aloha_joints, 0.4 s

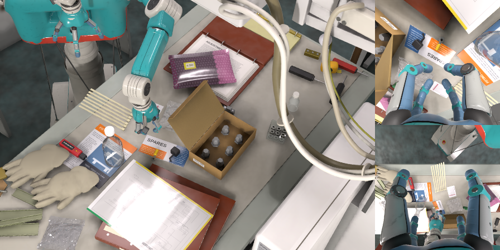R joints 147 16 -98 48 145 -101 -29, 412 73 348, 0 0 -100, 0 100 0, 126, tips 0 -73 123, 72 0 123, 0 72 123, -72 0 123. L joints 118 44 -120 58 -56 79 -17, 618 279 119, 1 14 -99, 72 -68 -9, 34, tips 0 26 122, 22 0 122, 0 -22 122, -22 0 122. Torso joints 269. Camera 1660 296 1631, -57 6 -82, 9 100 1
[2.062, 0.764, -2.094, 1.021, -0.969, 1.384, -0.299, 0.27, 0.000, 0.026, 0.122, 0.022, 0.000, 0.122, 0.000, -0.022, 0.122, -0.022, 0.000, 0.122, 2.568, 0.283, -1.715, 0.837, 2.524, -1.766, -0.505, 1.00, 0.000, -0.073, 0.123, 0.072, 0.000, 0.123, 0.000, 0.072, 0.123, -0.072, 0.000, 0.123, 0.269]

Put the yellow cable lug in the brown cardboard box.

[1.889, 0.710, -2.067, 0.819, -0.940, 1.307, -0.286, 0.31, 0.000, 0.027, 0.123, 0.027, 0.000, 0.123, 0.000, -0.027, 0.123, -0.027, 0.000, 0.123, 2.568, 0.285, -1.715, 0.841, 2.524, -1.765, -0.504, 1.00, 0.000, -0.073, 0.123, 0.072, 0.000, 0.123, 0.000, 0.072, 0.123, -0.072, 0.000, 0.123, 0.269]
